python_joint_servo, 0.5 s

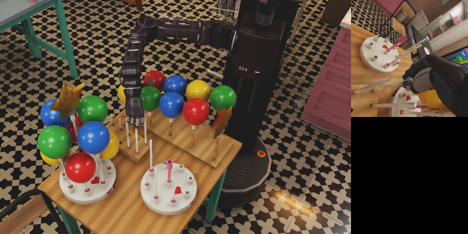R joints 106 72 -108 90 104 -46 -29, 543 -346 215, 17 -9 -98, 77 63 7, 1, tips 13 31 104, 20 45 105, 5 45 105, -9 34 53, -18 33 48. Torso joints 600. Base. Camera 1314 43 1204, -65 -20 -74, -34 94 4
arm.servo_j([1.857, 1.261, -1.889, 1.577, 1.815, -0.800, -0.502])
arm.gripper.move(0.001)
arm.move_thumb(0.013, 0.031, 0.104)
arm.move_index(0.020, 0.045, 0.105)
arm.move_middle(0.005, 0.045, 0.105)
arm.move_ring(-0.009, 0.034, 0.053)
arm.move_little(-0.018, 0.033, 0.048)
torso.move(0.600)
base.move(0.000, 0.000, 0.000)

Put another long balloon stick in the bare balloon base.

arm.servo_j([1.898, 1.257, -1.858, 1.567, 1.821, -0.871, -0.492])
arm.gripper.move(0.000)
arm.move_thumb(0.013, 0.035, 0.103)
arm.move_index(0.020, 0.043, 0.105)
arm.move_ring(-0.009, 0.034, 0.052)
arm.move_little(-0.018, 0.034, 0.046)
